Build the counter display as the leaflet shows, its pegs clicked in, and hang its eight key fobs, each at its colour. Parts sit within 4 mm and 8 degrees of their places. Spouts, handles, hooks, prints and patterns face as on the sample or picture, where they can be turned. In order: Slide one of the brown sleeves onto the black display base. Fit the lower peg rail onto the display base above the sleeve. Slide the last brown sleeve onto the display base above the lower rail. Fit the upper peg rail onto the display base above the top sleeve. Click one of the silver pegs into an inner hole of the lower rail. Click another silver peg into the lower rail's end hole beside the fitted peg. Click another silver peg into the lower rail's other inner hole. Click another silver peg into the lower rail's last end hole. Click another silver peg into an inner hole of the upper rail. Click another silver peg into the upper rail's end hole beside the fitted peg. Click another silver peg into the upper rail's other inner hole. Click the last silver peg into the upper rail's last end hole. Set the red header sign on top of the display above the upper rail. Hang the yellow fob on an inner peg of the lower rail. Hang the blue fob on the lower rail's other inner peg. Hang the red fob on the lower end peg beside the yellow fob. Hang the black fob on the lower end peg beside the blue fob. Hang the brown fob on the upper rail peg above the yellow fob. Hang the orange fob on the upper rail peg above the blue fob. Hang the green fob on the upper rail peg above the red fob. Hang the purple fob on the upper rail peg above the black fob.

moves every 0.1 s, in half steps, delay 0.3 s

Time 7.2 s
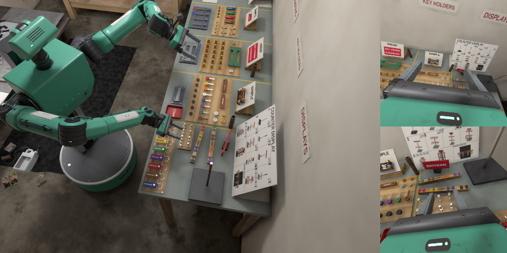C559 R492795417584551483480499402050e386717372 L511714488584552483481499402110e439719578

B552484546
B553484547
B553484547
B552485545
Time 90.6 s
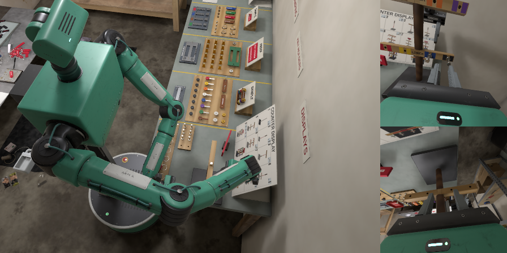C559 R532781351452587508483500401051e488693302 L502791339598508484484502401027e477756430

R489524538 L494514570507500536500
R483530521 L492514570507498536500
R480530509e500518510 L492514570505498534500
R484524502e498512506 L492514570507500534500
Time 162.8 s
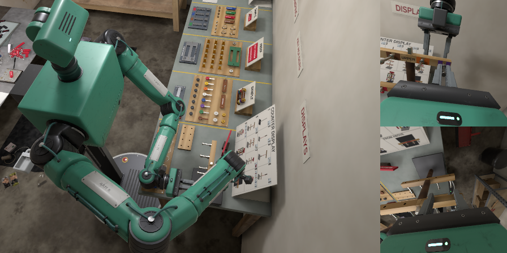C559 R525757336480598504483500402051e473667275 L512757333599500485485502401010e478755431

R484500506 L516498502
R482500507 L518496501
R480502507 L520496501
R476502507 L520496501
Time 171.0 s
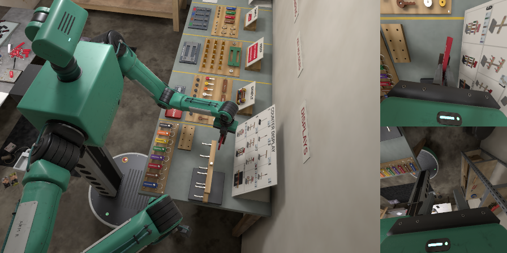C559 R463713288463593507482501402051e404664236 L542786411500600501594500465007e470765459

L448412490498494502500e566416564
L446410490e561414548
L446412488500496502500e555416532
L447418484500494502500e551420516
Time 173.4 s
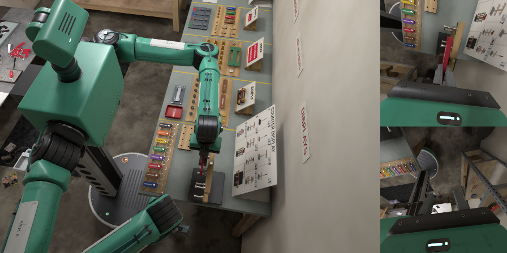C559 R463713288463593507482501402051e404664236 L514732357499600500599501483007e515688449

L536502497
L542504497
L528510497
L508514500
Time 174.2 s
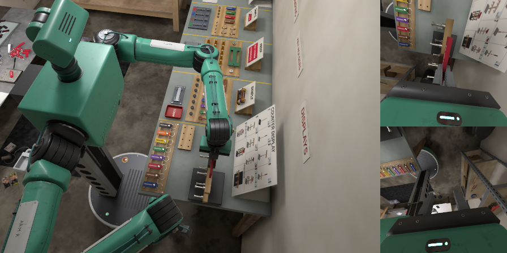C559 R463713288463593507482501402051e404664236 L524735356499600500599501483007e515689448

hold
hold
L498502502
L498506502
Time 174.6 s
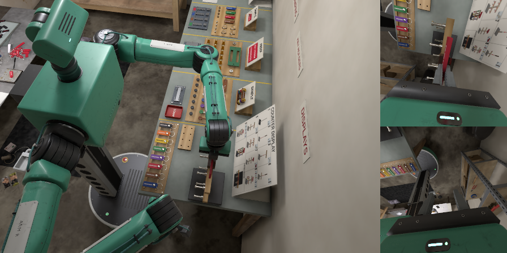C559 R463713288463593507482501402051e404664236 L523736356499600500599501483007e515690448

L496510504
L496512504500500500514
L498508504
hold
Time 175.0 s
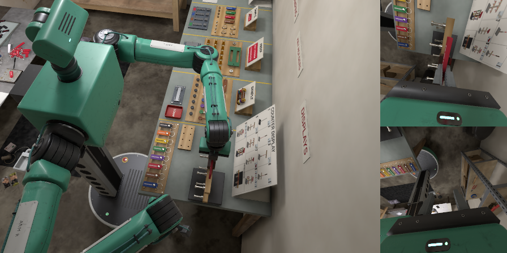C559 R463713288463593507482501402051e404664236 L523738356499600500599501483007e514691448

hold
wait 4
R499478518500500500488 L498484502
R499462538 L496466504
R502472568 L497450518
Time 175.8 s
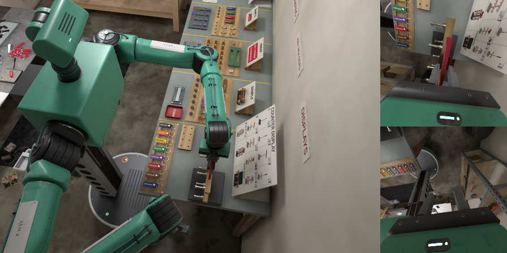C559 R463713288463593507482501402051e404664236 L523739356499600500599501483021e514692448

R505488594 L497446536
R505496606e573452528 L496456562
R505498606e577450536 L495470584
R503498606500500500500e579454540 L493478596
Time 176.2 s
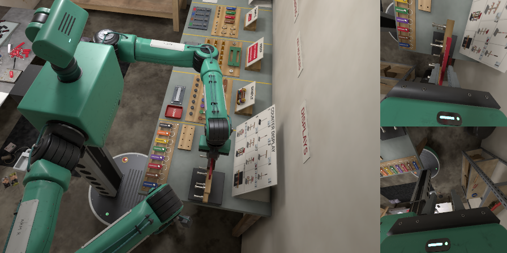C559 R464708296463593507482501402039e409660238 L523733357499600501599501483021e515689449

R503498606e581458546 L491484602
R503500604e584462553 L491486602
R505500604e584464559 L491486602
R505498604e582466566 L493484602
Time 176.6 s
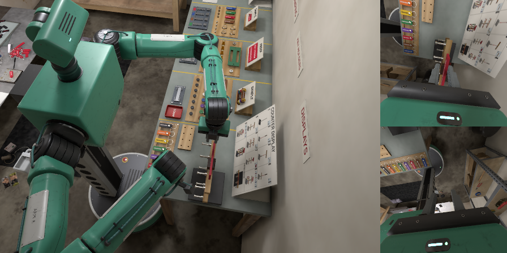C559 R465708319463593507482500402039e426649245 L522725374500600500599500483021e515686465

R505498604e580470572 L491484602
R505498606e578472576 L491484602
R505500606e577476584 L493486602
R505500604e571482584 L491486602
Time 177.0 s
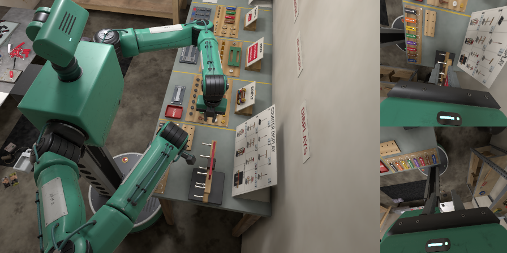C559 R467708342463593507482500402039e443640258 L521723396500600500599500483021e511686486

R505500602e565486586 L491484600
R503498602e559486590 L491484598
R503500600e553490590 L491486598
R503508590e547500585 L493484600
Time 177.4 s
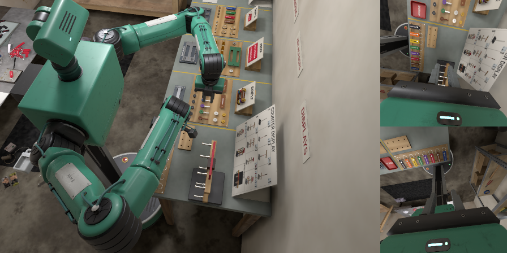C559 R468708365463593506482500402039e460634276 L519720419499600500599501483021e502685507

R502520578e540508577 L491484600
R502536560e538518563 L491484598
R501554542e536528549 L493484594
R501574522e533538537 L493484590
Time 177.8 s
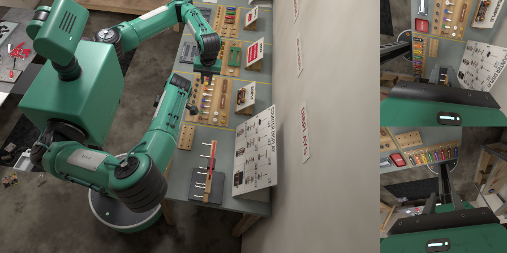C559 R470708387463593506482500402039e471631296 L518716442500600500599500483021e488684526

R498588508e529540527 L493486582
R496596500e529548523 L494488560
R498600498e531554521 L495492538
R498600496e529554523 L496496516
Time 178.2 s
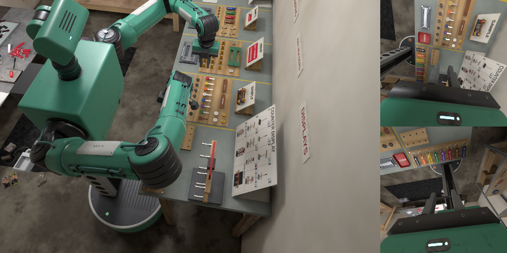C559 R471721398462592507482500402039e479636308 L517713464499600499599500483021e471683540

R498600496e527556525
R498600498500498500500e525558525
R498598498e523562525
R498598498e521564525
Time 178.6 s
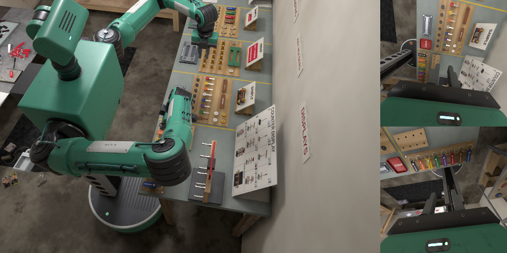C559 R471743398462592507482500402039e485647313 L516712474499600499599500483021e463682545

R496600498e519566523
R496600498e515566528
R498598498e513570526
R498594498
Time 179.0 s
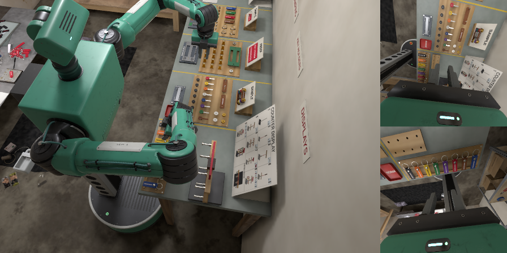C559 R471766398462592506483500401039e490661319 L516712474499600500599501483021e463682545

R498586498e504586500 Le502498500
R496564498e500572492
R498536498e498548490
R500516498e498528492
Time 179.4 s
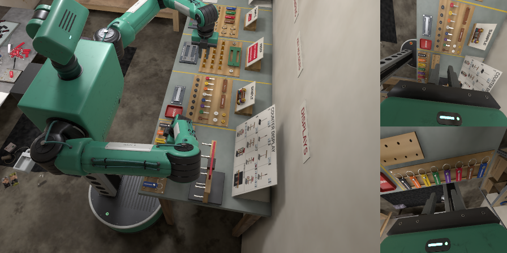C559 R471788398462592506483500401039e493676324 L516712474499600500599501483021e463681545

hold
hold
hold
hold
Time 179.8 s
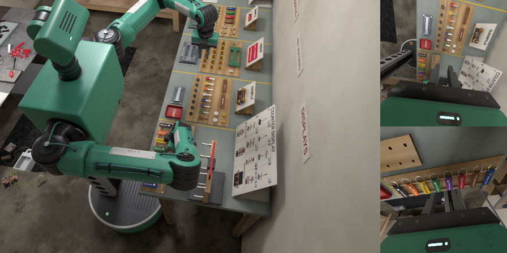C559 R470798398462592506483500401039e493688323 L516712473499600500599501483021e463682545

hold
R498500496 L496498494
R498500494 L496498492
hold
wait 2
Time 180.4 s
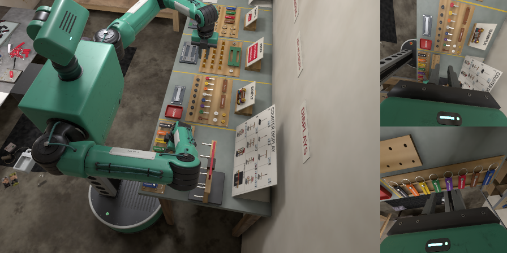C559 R471798398462592506483499401039e493688322 L516712473499600500599501483021e463682545

B500501500
B496509500
B489522500
B482534499
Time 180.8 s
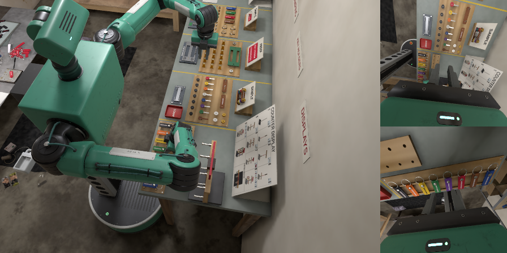C559 R471798397462592506483500401039e493688322 L516712473499600500599501483021e464682545

R492496510500500498500 B480539500
B481536500
B487526500
hold
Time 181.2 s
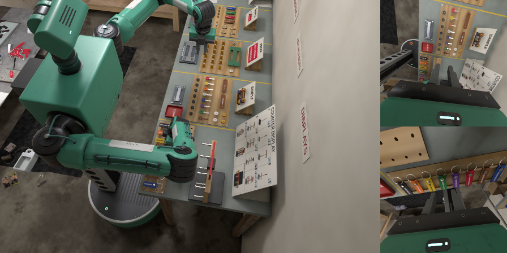C559 R467798408462592507483500401039e490688331 L512712483499600500599501483021e460682554

L505496476502500502500
hold
L496496496
hold
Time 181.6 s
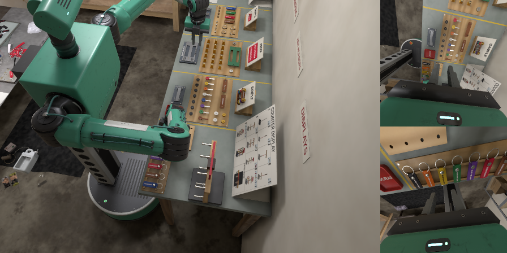C559 R464798420463593506483500401039e486688343 L509712496499600499599500483021e458682566

hold
hold
hold
hold
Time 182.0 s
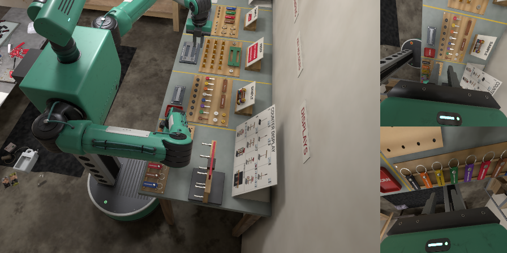C559 R464798418463593507483500401039e487688342 L509712494499600500599501483021e457682566

hold
R498512502
R496530506e496542498
R494548506e492564492
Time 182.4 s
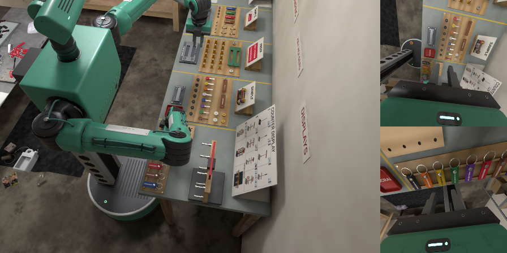C559 R464798418463593507483500401039e486688343 L510712493499600500599501483021e458682566

R492562502500502498500e486582488
R486566502e484578493
R480560503e486562504
R478548503e484556499
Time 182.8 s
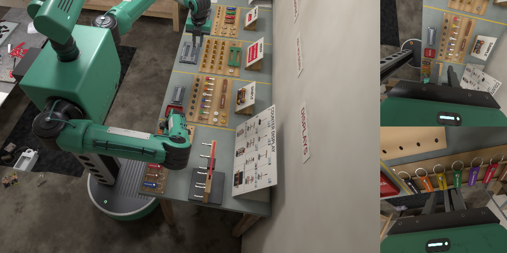C559 R464807419463593506483500401039e486696342 L509712494499600499599501483021e457682566

R482536503e482554493
R488522500
R494510498
hold
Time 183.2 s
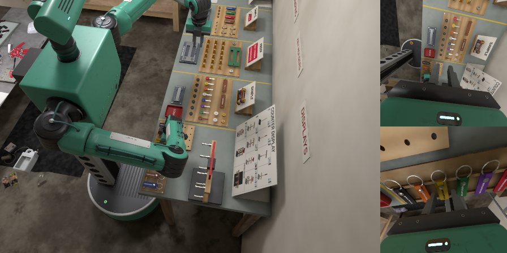C559 R460819420463593507482500402039e482711342 L510712494499600500599501483021e458682566

R498500498
R498500500502500500462
hold
R498498498
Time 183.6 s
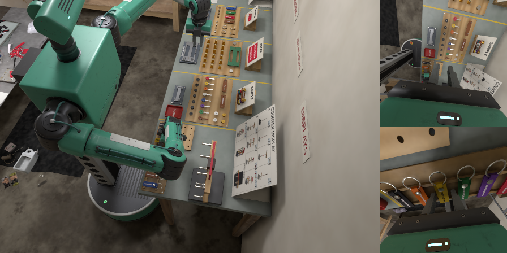C559 R459822420463593507482500402039e481716341 L510712494499600500599501483021e458682566

hold
R498494498
R498480498
R500464498500500498500
R506456490498500492500
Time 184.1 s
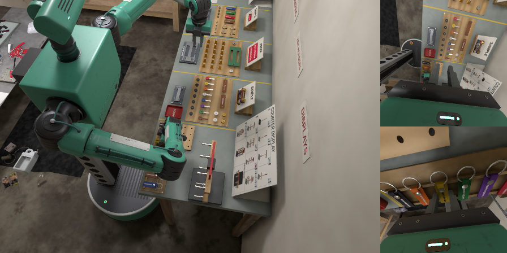C559 R459822420463593507482501402026e480716341 L510712494499600500599501483021e458682566

R513456480496500486500
R521470469495500476500
R529488461495500468500e505466484
R535496457495500464500e499482476
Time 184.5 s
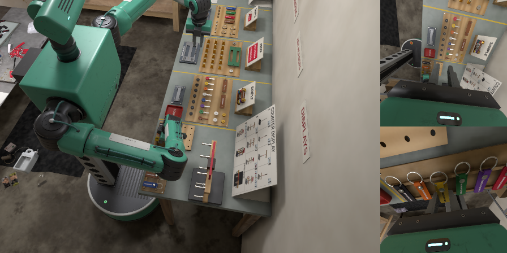C559 R460815419466594507482501402026e482711339 L510712494499600500599501483021e458682566

R535496457493500464500e497490476
R535494457493500464500e491506466
R535494459495500464500e487516464
R535496457495500464500
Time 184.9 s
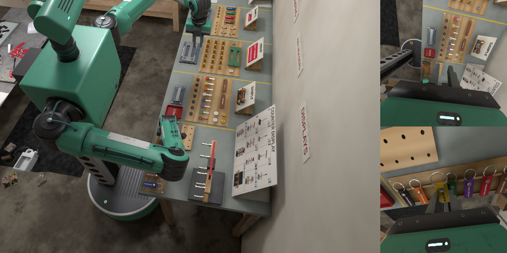C559 R466811411487599503482501402026e483703335 L510712494499600500599501483021e458682566

R535494457493500462500e489512472
R535492459493500462500e483526465
R533492459493500464500e477536459
R535492457493500464500e473538459
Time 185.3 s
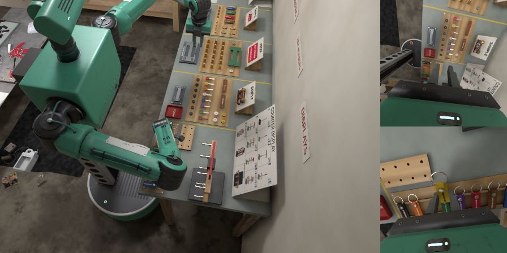C559 R474811402514599498483501402026e481704328 L510712494499600500599501483021e458682566

R535492455495500462500e471536459
R533492455495500462500e469536461
R531490457493500464500e467540463
R533488459493500464500e467536465
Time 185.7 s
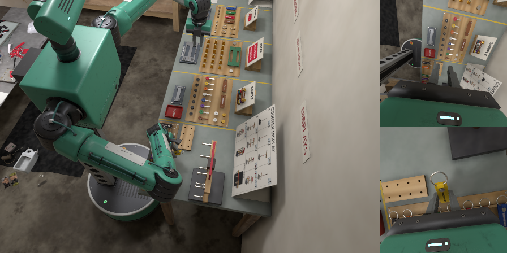C559 R482809393541591493483500401026e476711319 L510712494499600500599501483021e457682566

R533488459493500462500e463538465
R533488457493500462500e463536467
R531490457495500462500e461534467
R531488457495500464500e461532469
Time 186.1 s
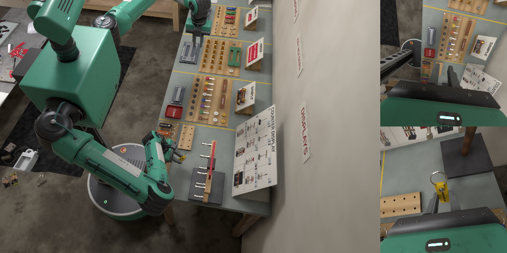C559 R490807383564576489483500401026e469719310 L510712494499600500599501483021e457682566

R531486459493500464500e461530471
R535488463493500468500e465526475
R539490469495500476500
R537494479498498486500
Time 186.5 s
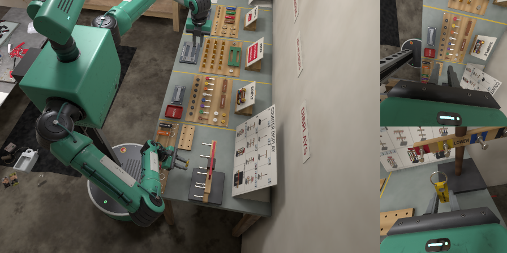C559 R498805374582555486483500401026e460727303 L510712494499600500599501483021e457682566

R532498487500498494500
R518498493
R504498498
hold
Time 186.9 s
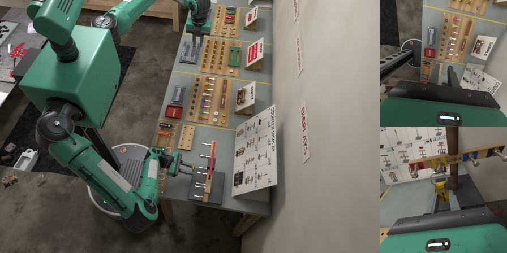C559 R506803367591539484483499401026e456730300 L510712494499600500599501483021e457682566

hold
hold
hold
R498498500
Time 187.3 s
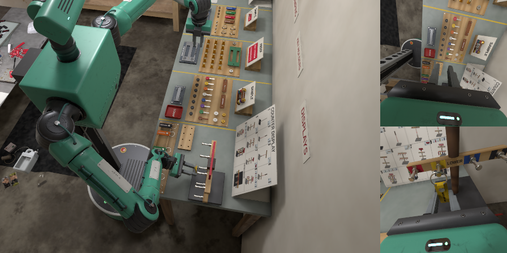C559 R509803367591538485484499401026e456729299 L510712494499600500599501483021e457682566

R498498502
hold
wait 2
R510500496
R522500493502502500500
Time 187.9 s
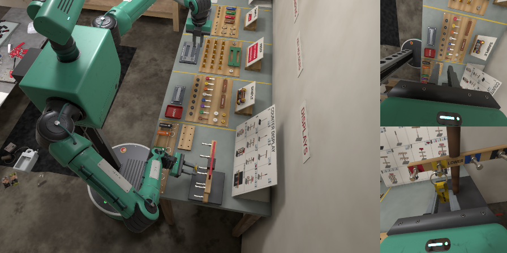C559 R509803367591538485484499401026e456729300 L510712494499600500599501483021e457682566

R530498491
R532500491
R524504495
R514508498
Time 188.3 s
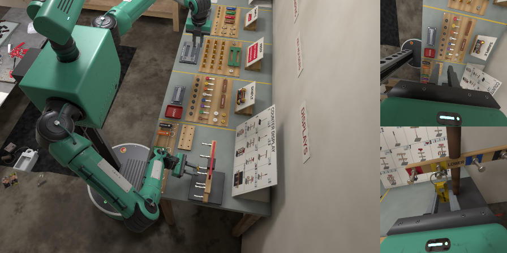C559 R512804366591538484483500401026e456729300 L510712494499600500599501483021e457682566

R504508498
R498506498500500498514
R496504498
hold
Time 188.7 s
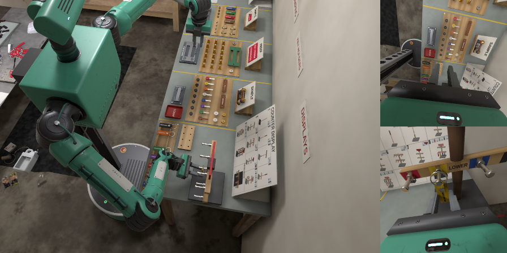C559 R517805366591538484483500402026e457728301 L510712494499600500599501483021e457682566

hold
hold
hold
hold
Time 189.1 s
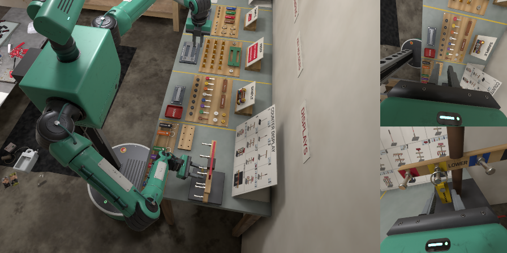C559 R517806366591538484483500401040e457729301 L510712494499600500599501483021e457682566

hold
hold
hold
R484492503e504494500
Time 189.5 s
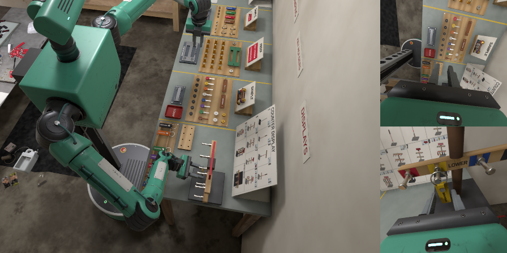C559 R517806366591538484483500401040e457729301 L510712494499600500599501483021e457682566

R468486505500500502500
R452482506502500506500
R440484502502500510500
R444492496503500518500
R452500492505500528500
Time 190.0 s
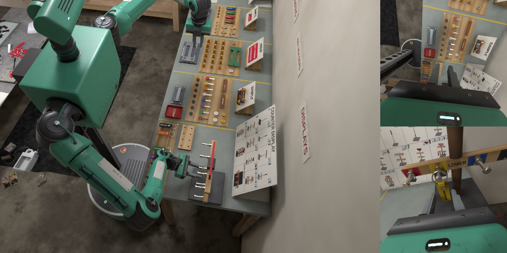C559 R514805366591538484483500401040e457728301 L510712494499600500599501483021e457682566

R458506489507500532500
R458508489505500534500e497470476
R458508489505500536500
R458508489507500536500
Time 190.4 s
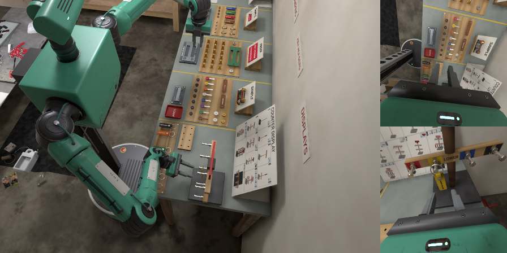C559 R502803366585551485483500402040e454726295 L509712494499600500599501483021e457682566

R458508489507500536500
R456506489505500536500
R456504489505500534500
R456506489507500534500
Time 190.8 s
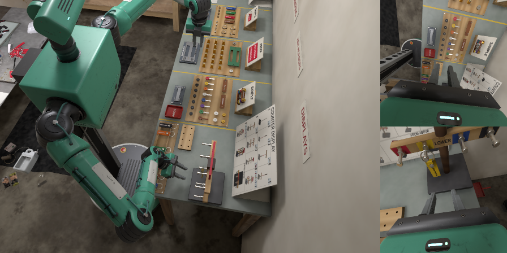C559 R493805364568572488483500402040e453720289 L510712494499600500599501483021e457682566

R456506489507500536500
R456504489505500536500
R456504487505500536500
R454504489505500536500e502470488
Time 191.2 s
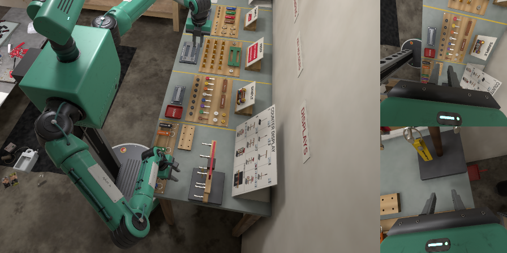C559 R484806362546588492483500402040e451714285 L510712494499600500599501483021e457682566

R454502489505500534500e504472492
R454502489507500534500
R454502489507500536500
R454500489505500536500
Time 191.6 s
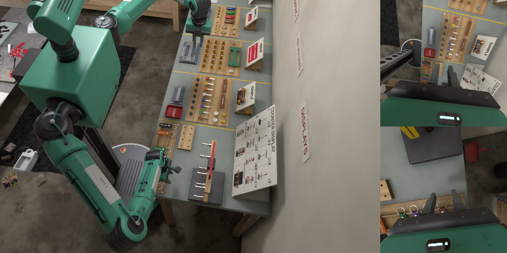C559 R474807360521598496483500402040e450708282 L510712494499600500599501483021e457682566

R454500489505500536500
R454500489505500536500
R456498489507500534500
R460498491507500530500
